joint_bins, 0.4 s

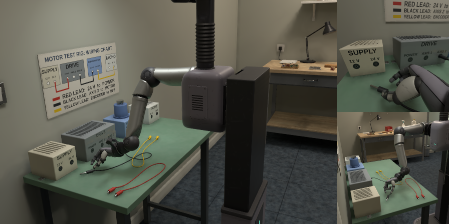R joints 94 -4 30 92 12 58 29, 534 88 35, 42 64 -65, 84 -54 0, 14, tips 13 21 105, 13 58 105, 5 36 62, -9 34 55. Torso joints 845. Base. Camera -355 1034 660, 45 -84 -30, -88 -47 -3

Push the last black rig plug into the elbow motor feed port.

114 122 126 108 127 123 127 45 128 128 128 128 128 128 128 128 128 128 128 128 128 128 128 128
